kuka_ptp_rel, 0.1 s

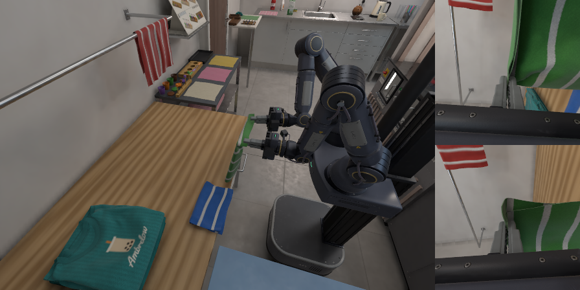R joints -16 51 20 132 17 -88 -123, 487 15 1090, 97 24 -3, -4 0 -100, 3. L joints -14 37 -11 143 5 -87 76, 486 176 1090, 100 0 -4, -4 0 -100, 3. Torso joints 580. Base. Camera 427 784 1650, 21 -69 -69, -96 -29 0

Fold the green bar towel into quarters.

R: PTP_REL {A1 -0.08, A2 1.21, A3 -0.54, A4 -0.03, A5 -0.57, A6 -1.05, A7 0.46}
R: GRIP(0.0)
L: PTP_REL {A1 0.50, A2 1.63, A3 -0.03, A4 -0.05, A5 -0.33, A6 -1.58, A7 0.38}
L: GRIP(0.2)
